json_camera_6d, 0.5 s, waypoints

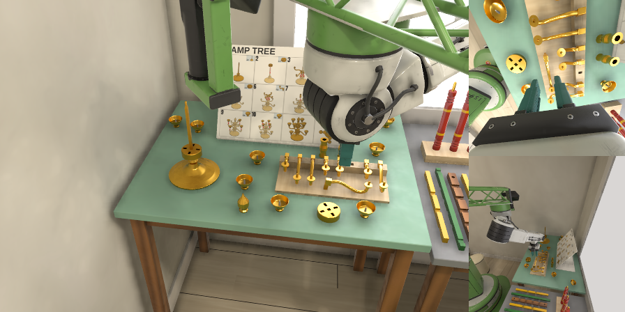R 279 1 1061, 4 78 62, 19 -62 76, 31. Base. Camera 765, -4 -81 -59
{"arm": {"position": [0.279, 0.001, 1.061], "rotation": [-0.980, -0.087, 0.179, 0.194, -0.618, 0.762], "gripper": 0.031}, "base": [0.000, 0.000, 0.000]}

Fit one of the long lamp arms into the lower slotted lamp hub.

{"arm": {"position": [0.382, 0.043, 1.062], "rotation": [-0.980, -0.082, 0.182, 0.193, -0.619, 0.761], "gripper": 0.031}, "base": [0.000, 0.000, 0.000]}
